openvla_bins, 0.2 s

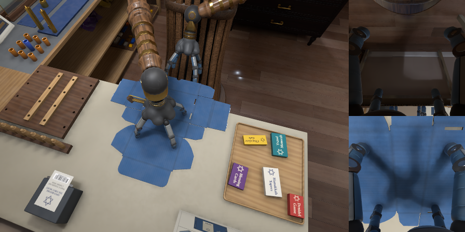R -54 32 823, 2 48 88, 88 -42 21, 195, tips 0 -110 178, 110 0 179, 0 110 179, -110 0 179. L 50 -236 1060, -13 84 53, 86 -17 48, 195, tips 0 110 179, 110 0 179, -1 -109 179, -110 0 179. Base. Camera 1555, -2 -48 -88

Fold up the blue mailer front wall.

127 129 125 128 128 128 242 128 128 129 128 128 128 127 128 128 128 128 128 127 130 127 128 128 128 255 128 128 128 128 128 128 128 128 128 128 128 128 128 128 128
